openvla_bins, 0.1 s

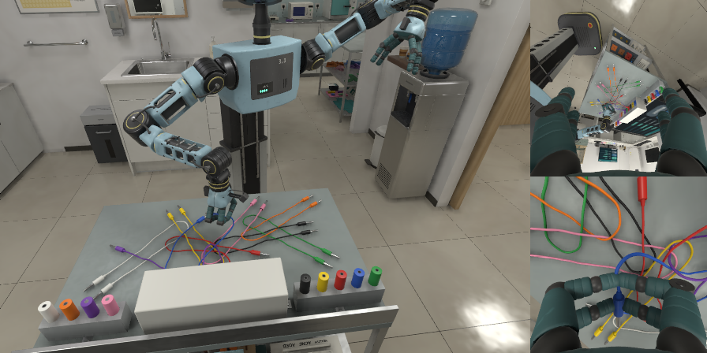R -134 142 954, 1 84 55, -33 52 -79, 0, tips 19 -5 106, 19 5 106, -19 11 107, -19 -11 107. L 410 -357 941, -32 88 33, 57 46 -67, 112, tips 19 66 131, 19 -66 131, -19 -66 131, -19 66 131. Base. Camera 734, -1 -82 -57

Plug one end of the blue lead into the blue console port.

135 130 124 127 105 113 0 128 128 128 128 128 128 128 128 128 128 128 128 128 128 128 128 128 128 255 128 128 128 128 128 128 128 128 128 128 128 128 128 128 128
